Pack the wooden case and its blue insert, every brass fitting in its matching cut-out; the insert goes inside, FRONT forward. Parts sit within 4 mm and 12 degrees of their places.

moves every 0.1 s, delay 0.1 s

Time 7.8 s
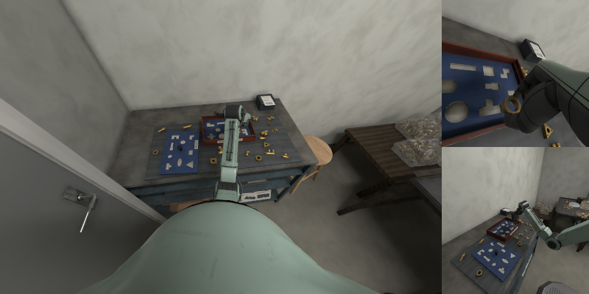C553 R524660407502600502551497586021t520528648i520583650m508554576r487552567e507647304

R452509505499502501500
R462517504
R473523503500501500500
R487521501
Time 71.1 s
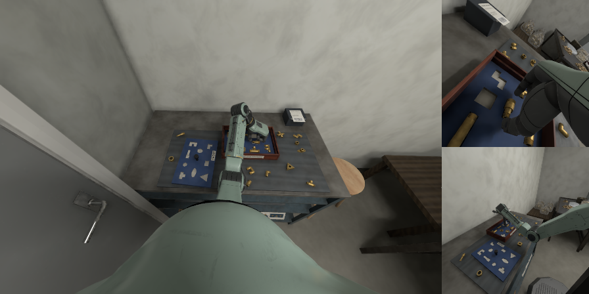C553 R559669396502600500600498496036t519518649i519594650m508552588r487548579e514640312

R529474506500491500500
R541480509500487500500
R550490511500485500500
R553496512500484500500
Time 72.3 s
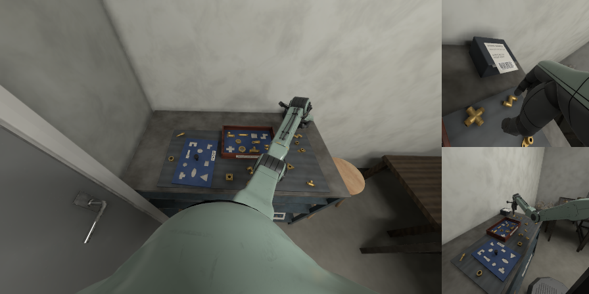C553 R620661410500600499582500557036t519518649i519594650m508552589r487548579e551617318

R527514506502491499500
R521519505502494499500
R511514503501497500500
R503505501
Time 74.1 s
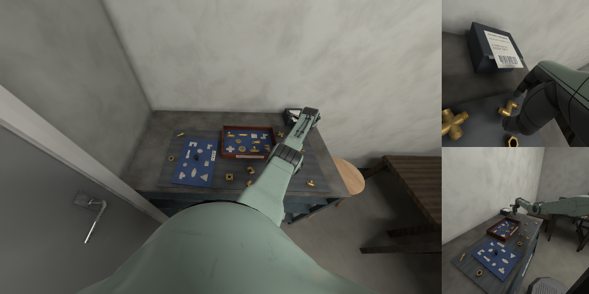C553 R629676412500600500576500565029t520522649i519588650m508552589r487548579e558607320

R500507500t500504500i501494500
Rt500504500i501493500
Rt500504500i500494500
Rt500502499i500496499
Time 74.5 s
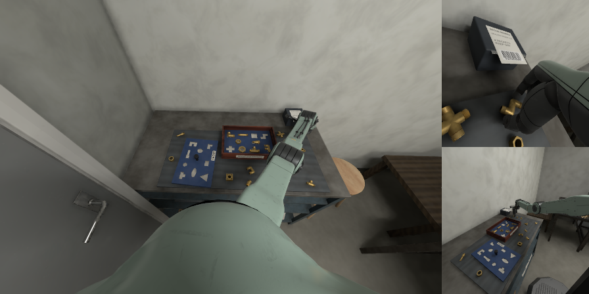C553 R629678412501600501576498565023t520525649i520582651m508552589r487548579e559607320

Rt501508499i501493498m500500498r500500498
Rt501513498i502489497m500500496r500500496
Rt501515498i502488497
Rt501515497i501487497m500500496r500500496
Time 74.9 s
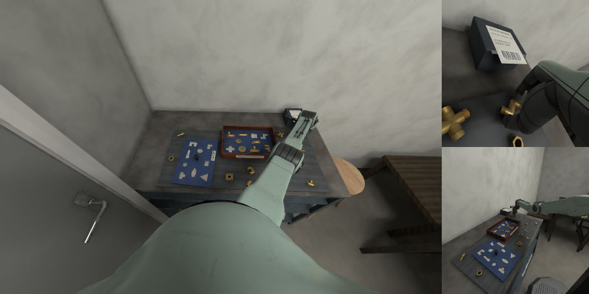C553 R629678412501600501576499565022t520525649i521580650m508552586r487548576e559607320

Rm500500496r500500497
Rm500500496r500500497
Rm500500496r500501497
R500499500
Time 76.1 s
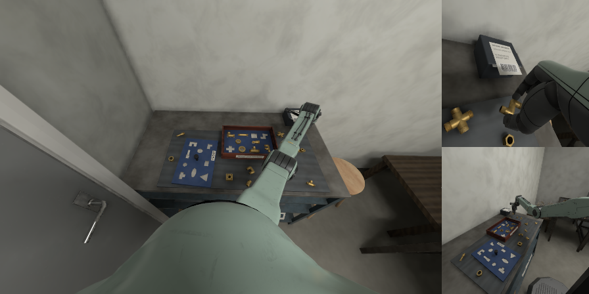C553 R621664411502600501569498572022t520526649i520580650m508554576r487552568e553617316

R459488498500485501500
R454494498499483501500
R452498498499482501500
R452499498500483501500
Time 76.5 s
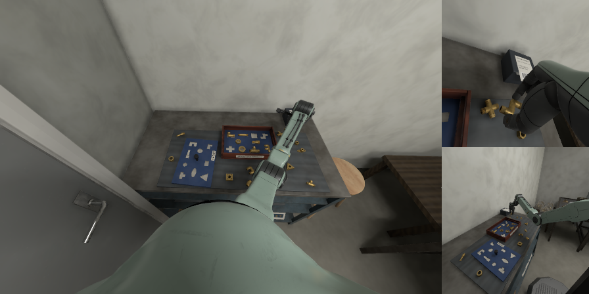C553 R602660410501600501550498587022t520526649i520580650m508554576r487552568e546628312

R451500497500483501500
R452502497499482501500
R452506498499482501500
R459513499499485501500
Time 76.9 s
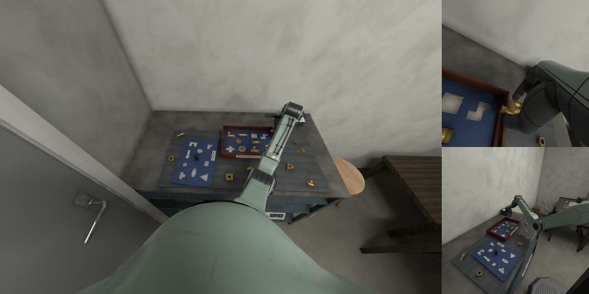C553 R581661409501600501525498597022t520526649i520580650m508554576r487552568e539636308

R474522499500490501500
R487525499500495501500
R496521500
R499512500
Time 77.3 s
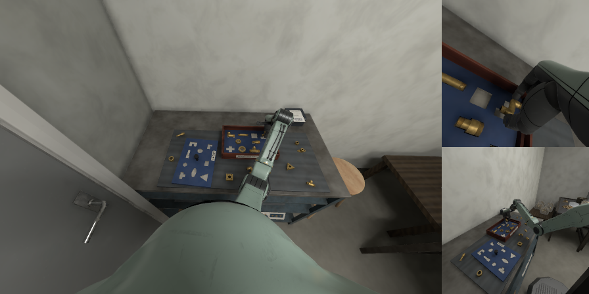C553 R573670409500600501516499599022t520526649i520580650m508554576r487552568e535640305

R500505500
R500501500
hold
hold
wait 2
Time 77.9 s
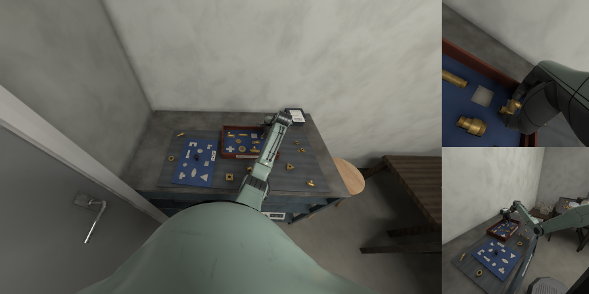C553 R573672409500600501516499599022t520526649i520580650m508554576r487552568e535640305

R500499499
hold
hold
Rt499514498r499500499
hold
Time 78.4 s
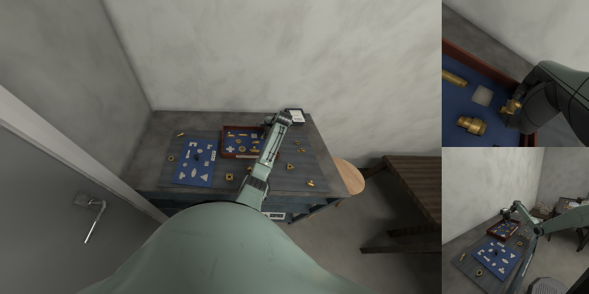C553 R573671409500600501516499599022t519526649i520580650m508554576r487552568e535640305

hold
R500501500501499500500
R500502500502498501500t502514497
hold
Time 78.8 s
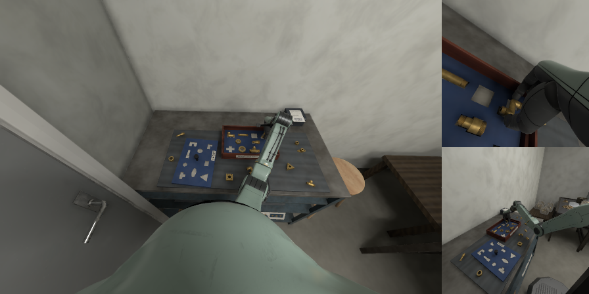C553 R573672409500600502514498599022t518526649i520580650m508554576r486552567e535640304

hold
hold
R500501500t500508499i501492499
Rt500501500i500499500
Rt500499500i500500499
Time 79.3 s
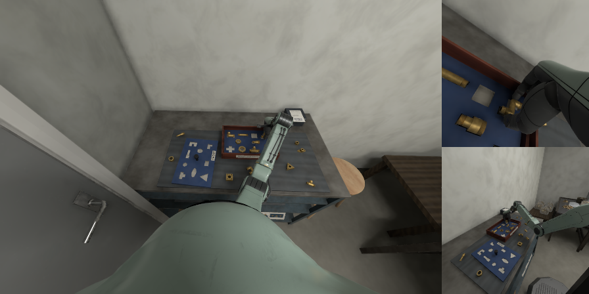C553 R573672409499600503514497599022t519526649i520581651m508554576r486552567e535641304

Ri500501500
Rt500499500i500501500
R500497499t500498500i499503500m500499503r500499502
R500491499t500495500i499507500m500499507r500499506
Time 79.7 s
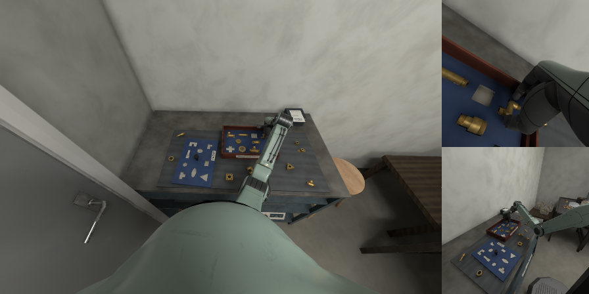C553 R573672409499600503514497599024t519525649i520583650m508554576r486552567e535641304

R502484500t501497500m500500507r500499507
R511476503500504500500t501499500m500500507r501499507
R521473505500509500500t501501500m500500506r501499506
R532479507499514500500m500499505r500498505
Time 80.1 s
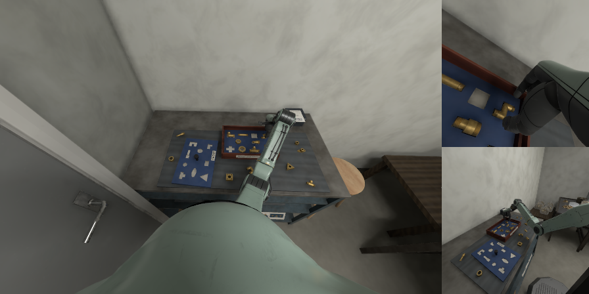C553 R578662410499600503521497598030t519522649i519589650m508553586r487550576e538637307

R540491509499517500500t500501500m500500503r500499503
R543500510499518499500m500500502
R541507509499517499500
R531515507500513499500
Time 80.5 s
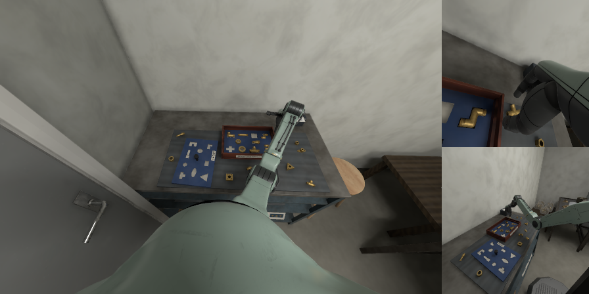C553 R594661413500600501543499590029t519523649i519589650m508552589r487548579e544628313

R520520504500509499500
R510515502
hold
hold
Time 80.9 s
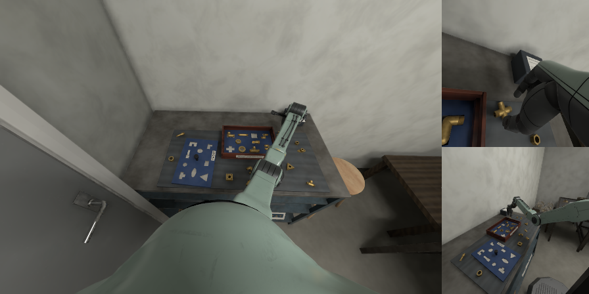C553 R602667415500600501552500585029t519523649i519590650m508552589r487549579e546626314

hold
R499513500t500504500i501494500
R499524500501501499500t500506500i501492500
R500524500
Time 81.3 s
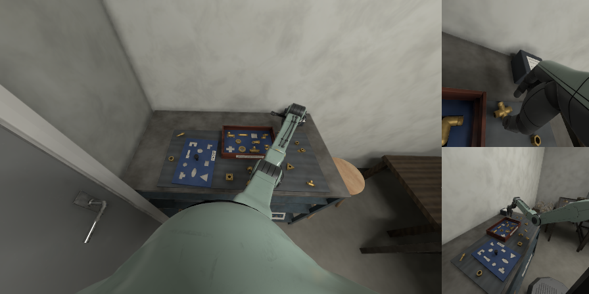C553 R602671415501600501552499585026t520525649i520587651m508552589r487549579e545627313

R500518500t500505500i501493500
R500511499t500504500i501493500
R500507499t500505500i501493500
R500503500t500505500i500498500
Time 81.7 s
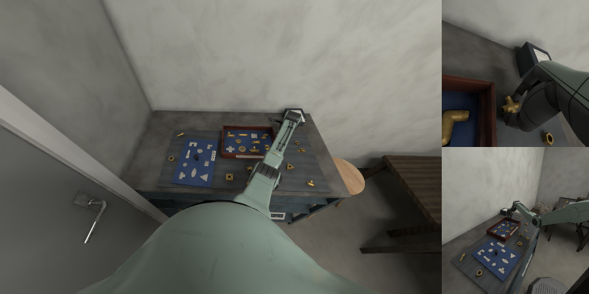C553 R602678415501600502553498585016t520530649i521578651m508552589r487549579e545628313

Rt500503499i500496499
Rt500508498i501491497m500500498r500500498
Rt501512497i502486496m500500496r500500496
Rt501514497i502487496
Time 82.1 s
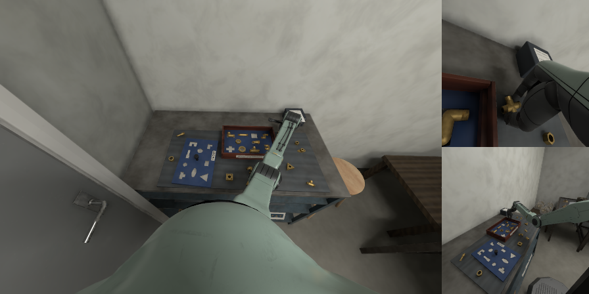C553 R602678415501600502553498585014t519531649i521575650m508552587r487549577e545628313

Rm500500496r500500497
Rm500500496r500500497
Rm500500496r500500497
Rm500500496r500501497
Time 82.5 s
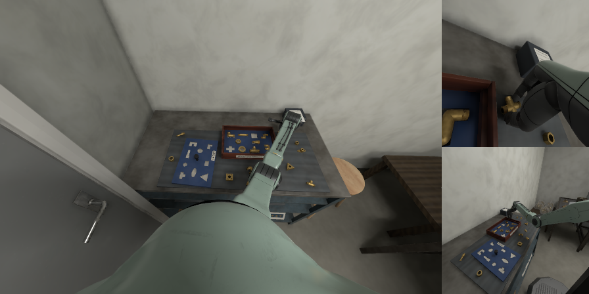C553 R602678415501600502553498585013t519531649i521574650m508553582r487549573e545628313

Rm500500496r500501497
R500499500
R500496500m500500497r500501497
R500490500
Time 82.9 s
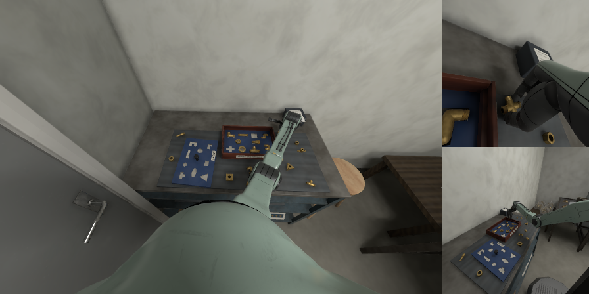C553 R602677415501600502553498585013t519531649i521574650m509553578r487550570e545628312

R499483500t502514497m500501498r500501498
R496473498
R490465497500501500500
R476468492500502500500
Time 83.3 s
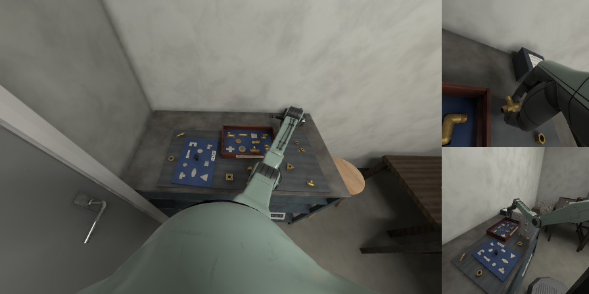C553 R600666414502600502554497584014t520531649i521575650m509554576r487551568e544629313

R463476486499503500500
R455487483499504501500
R451495482499505501500
R449500481499505501500
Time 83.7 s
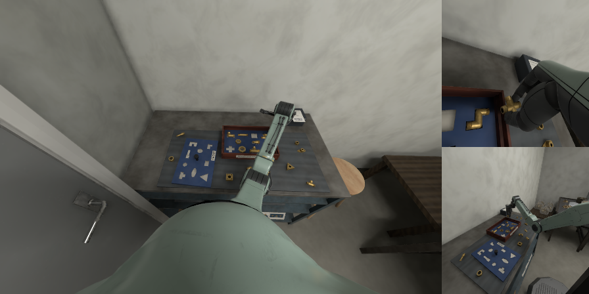C553 R582660407502600502559497581014t520531649i521575650m509554576r487551568e533639308

R449501481499505500500
R449501481499505500500
R449500482499505501500
R449500482499505501500
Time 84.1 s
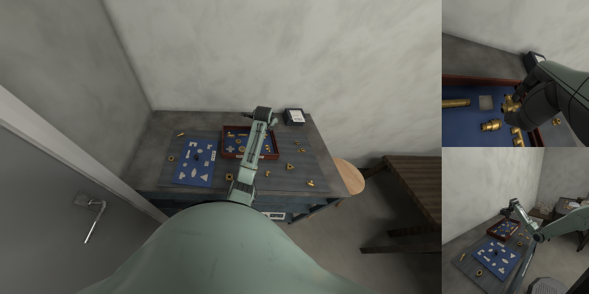C553 R559660399502600502565497576014t520531649i521575650m509554576r487551568e521647301

R449501481498505501500
R449501481498504501500
R449501481499504501500
R450504481499505501500
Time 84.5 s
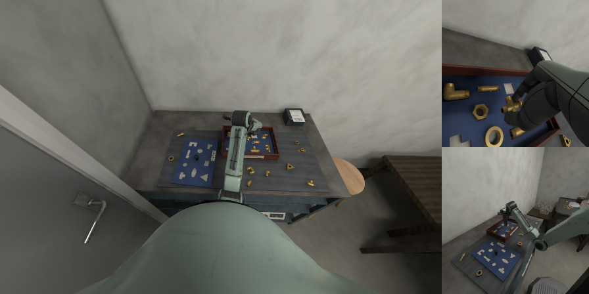C553 R537660390501600502570498571014t520531649i521575650m509554576r487551568e510653295

R451509482499505501500
R459517485499504501500
R470523489499503500500
R483522494
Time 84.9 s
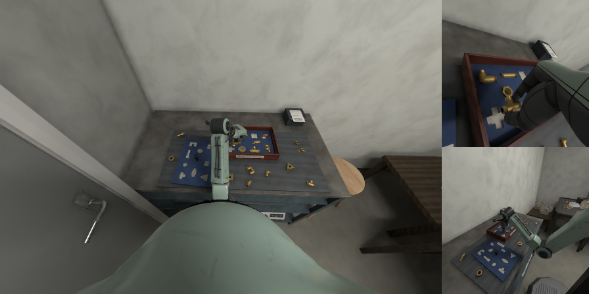C553 R520667384502600501574498567014t520531649i521575650m509554576r487551568e502657287

R493517498
R499509500
hold
R500500500500500501500
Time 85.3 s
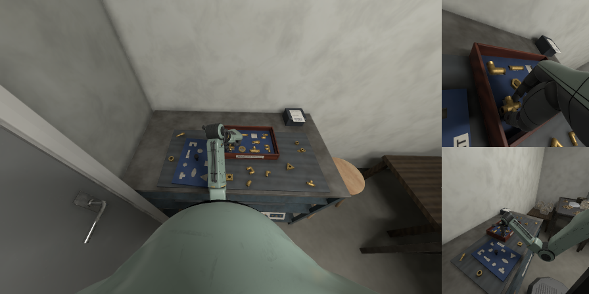C553 R518671383501600501575499567014t520531649i521575650m509554576r487551568e501658285

hold
hold
R501501500
R501502499
R501502499500500501500
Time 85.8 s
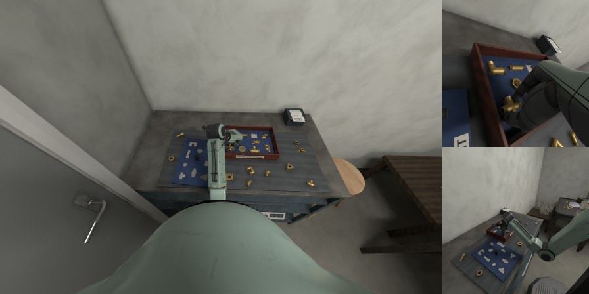C553 R518672383501600501575499567014t520531649i521575650m509554576r487551568e502658285

hold
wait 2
R500500500t501508498i501494498
Rt500501500i500499500
Rt500499500i500501500
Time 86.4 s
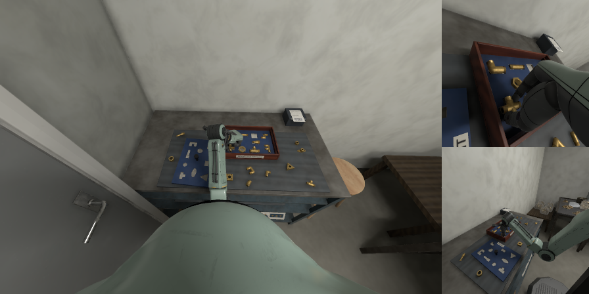C553 R518672383500600501575500567014t520532649i521575650m509554576r487551568e502658284

R500500500t500499500
Rt500499500
Rt500498500i499504500m500500502r500499503
Rt500495500i499508500m500499506r500499506
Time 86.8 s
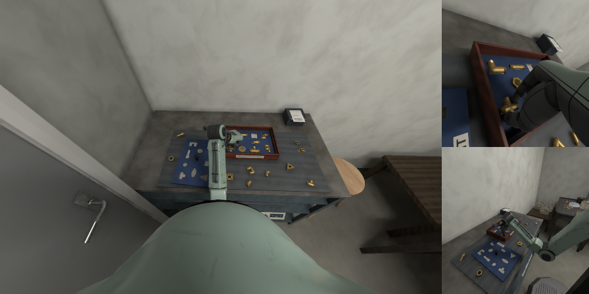C553 R518672383500600501575500567016t519530649i521576650m509554576r487551568e502658285

R500498500t500492500i499511500m500499505r500499506
R500491500t500490500i499512500m499499508r500499507
R500484499t500494500m499500507r500499506
R500477493500497500500t500498500m500500506
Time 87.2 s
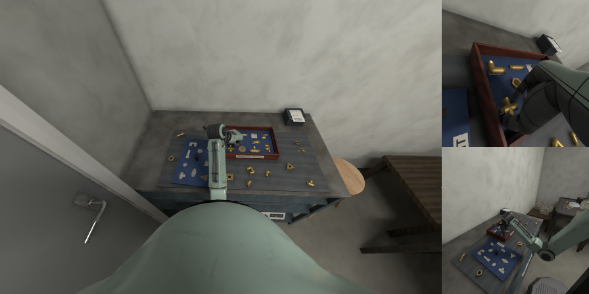C553 R518670383500600501575500567031t519521649i519589650m508552584r487549576e502657286

R499473486500493499500
R498479477500488499500m500500502r500500501
R498489469500484500500
R498496466500483500500
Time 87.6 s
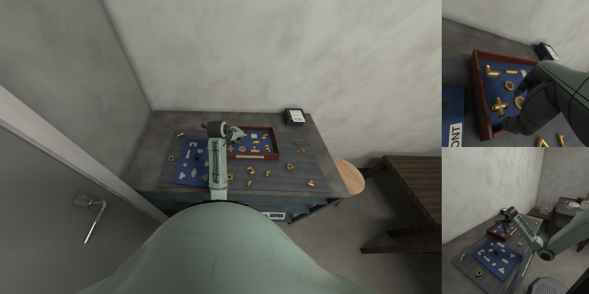C553 R518660375501600501565498576033t519520649i519592650m508552589r487549579e503659281

R497500466500483500500
R497501466500483500500
R497501466500483500500
R497502466499483500500
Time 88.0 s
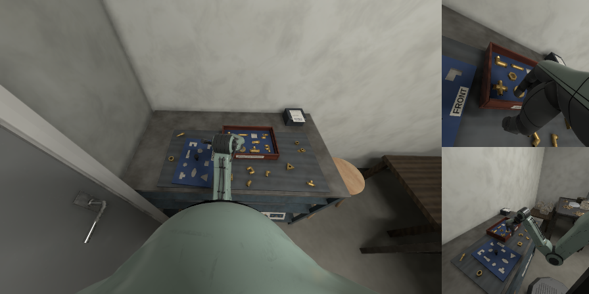C553 R517660360501600503543497590033t519520649i519592650m508552589r487549580e505664266

R498503466499483500500
R498506466500483500500
R498509467500484500500
R498514473500487500500
